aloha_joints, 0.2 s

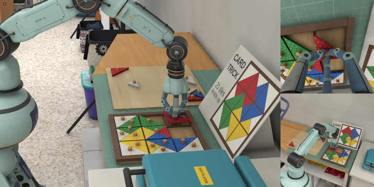R joints 15 51 69 1 55 22, 603 -161 54, 0 0 -100, 79 -61 0, 8, tips 0 -11 146, 11 6 146, -10 6 146. Torso joints 307. Base. Camera 249 -1655 842, 14 90 -42, 99 -14 2
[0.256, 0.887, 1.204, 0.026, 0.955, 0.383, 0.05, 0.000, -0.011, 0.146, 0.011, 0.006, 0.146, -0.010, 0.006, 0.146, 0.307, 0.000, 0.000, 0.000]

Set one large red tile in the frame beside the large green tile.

[0.254, 0.886, 1.210, 0.025, 0.951, 0.393, 0.00, 0.000, 0.001, 0.139, -0.006, -0.003, 0.135, 0.006, -0.004, 0.135, 0.307, 0.000, 0.000, 0.000]
